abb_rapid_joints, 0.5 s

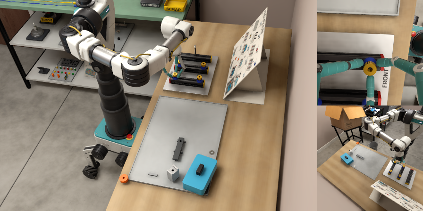R joints 94 23 -96 108 -90 84 105, 394 33 71, 0 0 -100, -94 34 0, 28, tips 0 -21 199, 17 10 200, -17 10 199. Torso joints 357. Base. Camera 1021 -1274 1375, -34 60 -72, 91 40 -9
MoveAbsJ [94.4,22.7,-96.2,108.4,-89.5,84.2,105.1], vmax, fine, tool0;
g_MoveTo 27.6;
Set_thumb [0.0,-20.9,198.9];
Set_index [17.5,9.7,199.6];
Set_middle [-16.7,10.4,199.3];
Set_torso [357.2];
Set_base [0.0,0.0,0.0];

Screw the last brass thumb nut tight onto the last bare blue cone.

MoveAbsJ [95.0,22.5,-96.4,108.4,-89.2,84.5,60.6], vmax, fine, tool0;
g_MoveTo 30.7;
Set_thumb [0.0,-22.2,199.9];
Set_index [18.6,11.2,199.6];
Set_middle [-18.3,11.1,199.3];
Set_torso [356.3];
Set_base [0.0,-0.1,0.0];
